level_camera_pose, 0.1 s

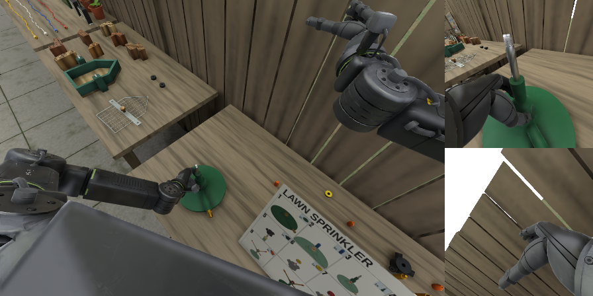R 201 168 403, -46 -1 89, 89 -5 46, 81, tips 13 -10 103, 18 89 104, 3 90 105, -11 90 102, -24 88 86. L -88 702 319, 50 86 13, 24 0 -97, 31, tips 13 -17 104, 20 -60 105, 5 -61 105, -8 -34 51, -18 -33 46. Base. Camera 769, 0 83 55, 100 0 0
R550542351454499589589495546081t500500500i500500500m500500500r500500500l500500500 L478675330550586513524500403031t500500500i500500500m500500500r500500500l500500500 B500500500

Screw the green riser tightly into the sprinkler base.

L478675330549586484469501405017t502486497i499509498m500507498r500500498l500499498
